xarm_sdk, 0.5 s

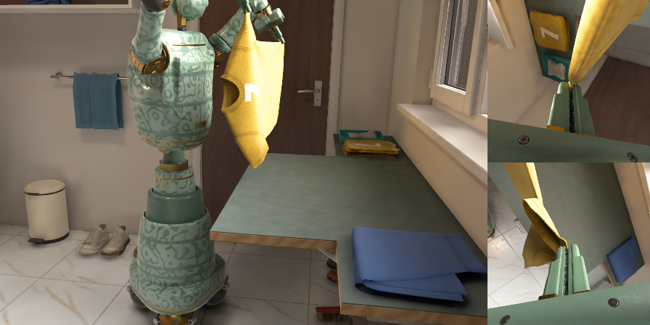R 430 -172 1400, 41 14 -90, 91 1 42, 2. L 429 167 1300, 37 47 -80, -91 0 -42, 2. Base. Camera 1100 -1627 1289, -41 88 -26, 91 42 1
right.set_servo_cartesian([430.2, -172.2, 1399.6, 155.1, -7.2, 93.9])
right.set_gripper_position(15)
left.set_servo_cartesian([429.3, 166.5, 1299.9, -152.6, 25.3, -77.5])
left.set_gripper_position(18)
base.move(0.0, 0.0, 0.0)

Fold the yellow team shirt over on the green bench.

right.set_servo_cartesian([429.9, -172.2, 1399.8, 155.0, -7.2, 94.0])
right.set_gripper_position(4)
left.set_servo_cartesian([429.1, 166.5, 1300.0, -152.6, 25.3, -77.4])
left.set_gripper_position(0)
base.move(-10.2, -116.7, 5.6)
